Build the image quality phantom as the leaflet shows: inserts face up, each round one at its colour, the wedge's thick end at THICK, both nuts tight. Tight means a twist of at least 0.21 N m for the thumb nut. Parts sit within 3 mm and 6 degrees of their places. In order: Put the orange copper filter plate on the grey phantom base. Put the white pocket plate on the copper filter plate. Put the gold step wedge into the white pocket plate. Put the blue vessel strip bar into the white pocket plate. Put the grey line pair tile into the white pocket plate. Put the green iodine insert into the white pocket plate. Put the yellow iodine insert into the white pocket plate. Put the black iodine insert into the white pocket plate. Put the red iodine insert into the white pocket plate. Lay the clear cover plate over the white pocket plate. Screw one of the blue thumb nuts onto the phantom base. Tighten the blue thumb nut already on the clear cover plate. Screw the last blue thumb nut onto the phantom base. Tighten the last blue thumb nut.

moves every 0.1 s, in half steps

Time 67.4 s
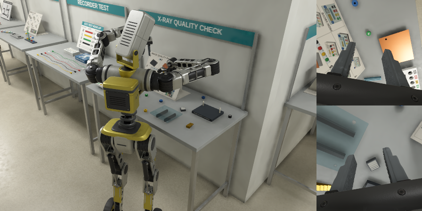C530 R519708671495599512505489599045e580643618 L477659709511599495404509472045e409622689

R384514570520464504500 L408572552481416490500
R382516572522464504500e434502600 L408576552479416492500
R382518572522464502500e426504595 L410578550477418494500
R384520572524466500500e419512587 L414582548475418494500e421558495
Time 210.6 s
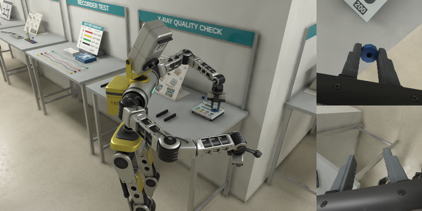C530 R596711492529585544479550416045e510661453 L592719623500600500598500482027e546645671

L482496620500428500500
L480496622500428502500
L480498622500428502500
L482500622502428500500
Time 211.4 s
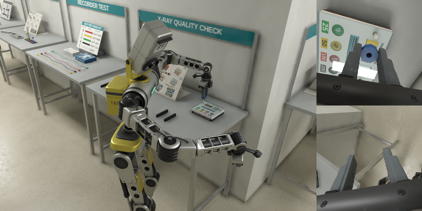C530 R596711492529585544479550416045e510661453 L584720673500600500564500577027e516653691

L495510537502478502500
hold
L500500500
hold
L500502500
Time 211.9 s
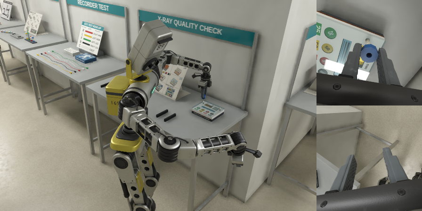C530 R596711492529585544479550416045e510661453 L583721676499600500560500580027e514654692

L504516496
L505530492
L503530492
L502524496
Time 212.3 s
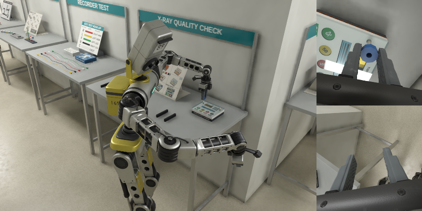C530 R596711492529585544479550416045e510661453 L584726675499600500560500580027e516653691

L500514500
hold
hold
hold
L500502500
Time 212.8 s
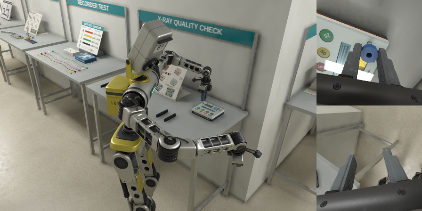C530 R596711492529585544479550416045e510661453 L584728675499600500560500580027e517654691

L498504500
L498506500
L500508500
L500508500
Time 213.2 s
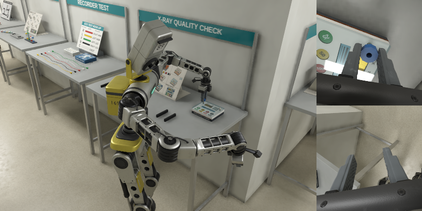C530 R596711492529585544479550416045e510661453 L584729675499600500560500580027e517654691

L500508500
hold
L500502500
hold
hold
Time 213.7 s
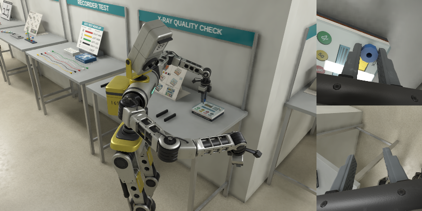C530 R596711492529585544479550416045e510661453 L584730675499600500560500580027e517654691

L500504500
L500506500500508500500
L500504500500548500500
L502502498500592498500
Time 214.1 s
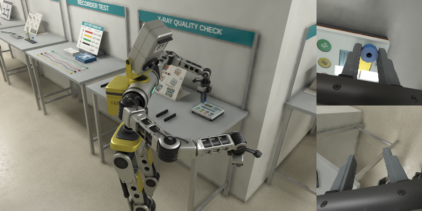C530 R596711492529585544479550416045e510661453 L584731675499600501578500562027e517654691

L502502498500610498500
L502502498500614500500
L500502498500616500500
L500502498500614500500
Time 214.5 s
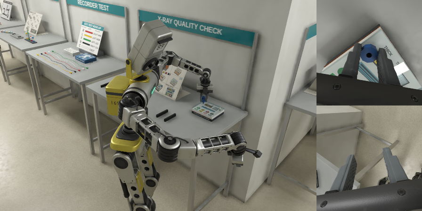C530 R596711492529585544479550416045e510661453 L584731675500600501598500480027e517654691

L500502498500614500500
L500502498500616500500
L500502498500616500500
L500502498500614500500e502496500
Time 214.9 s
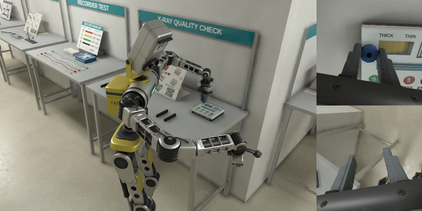C530 R596711492529585544479550416045e510661453 L584731675501600500547500412027e517654691

L500502498500614500500
L500502498500614500500
L500502498500614500500
L500502498500616500500
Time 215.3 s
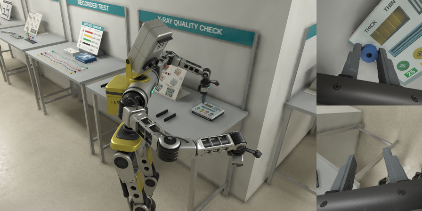C530 R596711492529585544479550416045e510661453 L584731675501600500463500407027e517654691

L500502498500616500500
L500502498500614500500
L500502498500614500500
L500502498500614500500
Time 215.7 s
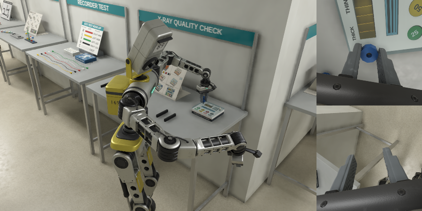C530 R596711492529585544479550416045e510661453 L584731675500600499409500459027e517654691

L500502500500616500500
L500502500500616500500
L500502500500614500500
L500502500500614500500
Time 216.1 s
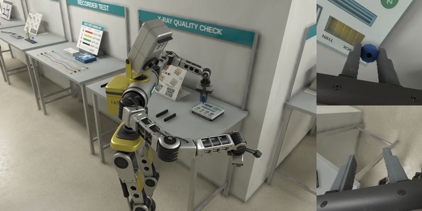C530 R596711492529585544479550416045e510661453 L584731675500600499416500554027e517654691

L500502500500614500500
L500502500500614500500e500500500
L500502500500616500500e500500500
L500502500500608500500e500500502
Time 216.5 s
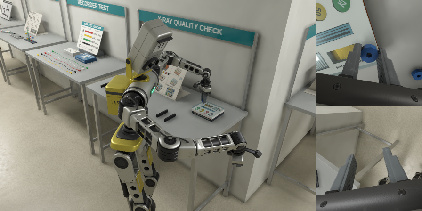C530 R596711492529585544479550416045e510661453 L584731675499600500477500597027e517654691

L500502500500566500500e500500502
L500502498500522500500
hold
hold
L500502498500500500510
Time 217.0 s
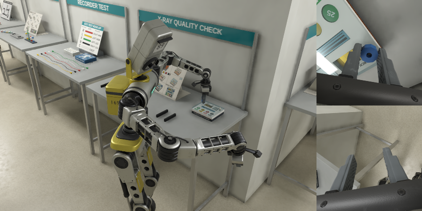C530 R596711492529585544479550416045e510661453 L584731675499600500506500600027e517654691

hold
hold
hold
L500500502500474500500
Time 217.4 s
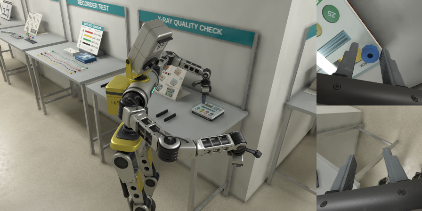C530 R596711492529585544479550416045e510661453 L584732675499600500506500600037e517654691

L502500502500428500500
L502498500500396500500
L500498498500388500500
L498500500500386500500
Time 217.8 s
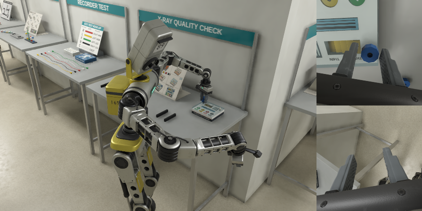C530 R596711492529585544479550416045e510661453 L584731675499600500442500581037e517654691

L500500500500386500500
L502500500500386500500
L502502500500386500500
L502500500500388500500
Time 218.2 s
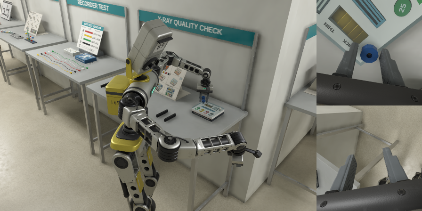C530 R596711492529585544479550416045e510661453 L584731675500600499400500507037e517655691

L500500500500388500500
L500500500502386500500
L500500500502386500500
L500500500500386500500
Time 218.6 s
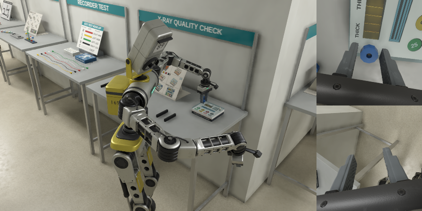C530 R596711492529585544479550416045e510661453 L584731675500600500430500429037e517655691

L500500500500386500500
L500500502500388500500
L500500500500388500500
L500500500500386500500
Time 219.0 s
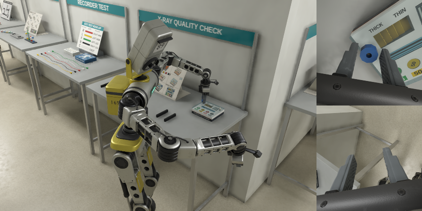C530 R596711492529585544479550416045e510661453 L584731675500600500509500400037e517655691

L500500500500386500500
L500500502500386500500
L500500500500386500500
L500500500500388500500
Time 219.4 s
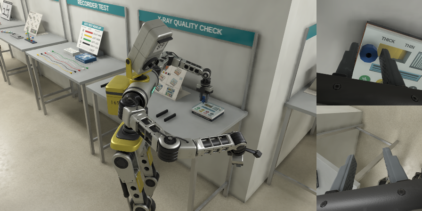C530 R596711492529585544479550416045e510661453 L584731675500600500582500443037e517655691

L498500500500388500500
L498500500500386500500
L500500500500386500500
L500500500500386502500
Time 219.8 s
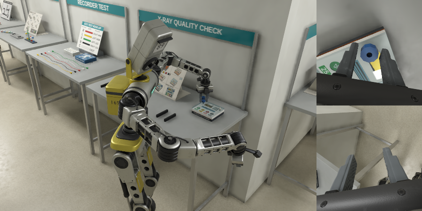C530 R596711492529585544479550416045e510661453 L584731675500600500597500526037e517655691

L500500500500386502500e502496500
L500500500500414500500
L500500500500460500500
L500500500500490500500
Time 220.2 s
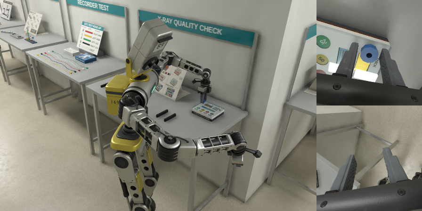C530 R596711492529585544479550416045e510660453 L584731675499600500564500577037e517655691

hold
hold
L500500500500500500464
hold
